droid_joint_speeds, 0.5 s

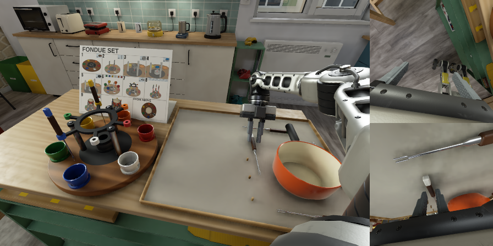R joints 82 66 -107 47 -62 102 23, 352 -514 30, -41 40 -82, -70 -72 0, 21. L joints 118 79 -95 121 -73 106 -135, 330 330 231, 0 0 -100, 0 -100 0, 110. Torso joints 386. Base. Head -34 37. Camera 112 -49 453, 66 -45 -61, -56 -83 0

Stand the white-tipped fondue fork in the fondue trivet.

[-0.03, 0.02, 0.00, 0.05, 0.01, -0.04, 0.01, 0.81, 0.00, 0.00, 0.00, 0.00, 0.00, 0.00, 0.00, 0.00, 0.000, 0.000, 0.000, 0.000, 0.00, 0.00]
